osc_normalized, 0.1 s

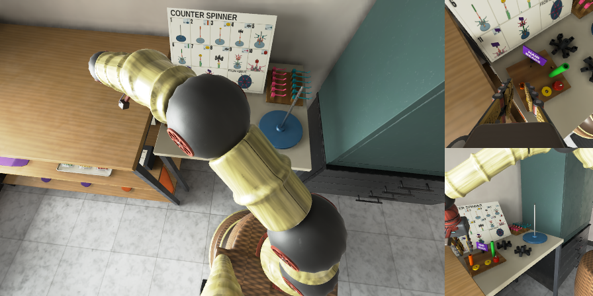R 474 547 103, 42 -19 -88, -42 -91 0, 28. Base. Camera 34 213 737, 41 10 -91, 24 -97 0

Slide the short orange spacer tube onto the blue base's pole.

[0.005, -0.017, 0.005, 0.000, 0.000, 0.000, 0.58, 0.000, 0.000, 0.000]
